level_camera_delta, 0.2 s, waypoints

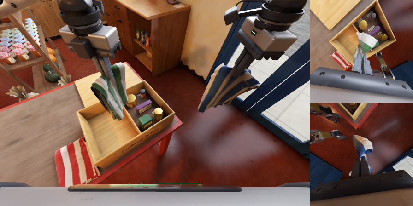R 246 223 278, 0 100 0, 0 0 100, 3. L -140 223 265, 0 100 0, 97 0 -26, 4. Base. Head 0 54. Camera 1340, 0 81 58, 100 0 0

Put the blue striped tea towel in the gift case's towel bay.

R501501499500500500499 L500500501500501501502 B500500701 E500499
